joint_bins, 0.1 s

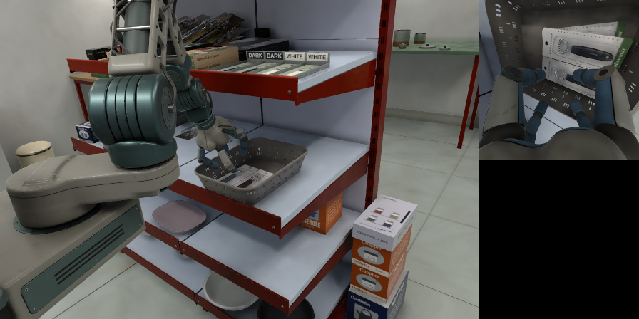R joints 57 -81 32 127 15 -5 -107, 563 -53 89, 49 -6 -87, -53 77 -35, 74, tips 0 -46 158, 47 0 157, 0 46 157, -47 0 157. Torso joints 579. Camera -245 -553 511, 79 45 -41, 46 -88 -8

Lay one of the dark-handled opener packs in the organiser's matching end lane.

128 129 130 126 128 127 127 118 128 128 128 128 128 128 128 128 128 128 128 128 128
